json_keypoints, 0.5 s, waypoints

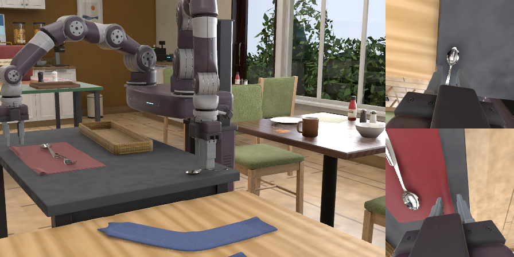R 575 -107 38, 0 0 -100, 100 -1 0, 35. L 170 446 33, 0 0 -100, -4 -100 0, 36. Base. Camera 898 1530 372, -53 -83 -18, -85 53 0
{"right": {"points": [575.0, -106.4, 158.4, 547.8, -106.4, 38.4, 602.3, -106.8, 38.4]}, "left": {"points": [170.0, 446.3, 153.1, 169.2, 418.2, 33.2, 171.5, 474.0, 33.1]}, "base": [0.0, 0.0, 0.000]}

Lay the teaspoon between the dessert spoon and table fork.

{"right": {"points": [575.2, -106.0, 158.2, 548.2, -105.9, 38.2, 602.7, -106.4, 38.3]}, "left": {"points": [163.5, 443.2, 144.9, 162.6, 416.3, 24.7, 166.2, 472.0, 25.1]}, "base": [0.1, -0.1, 0.000]}
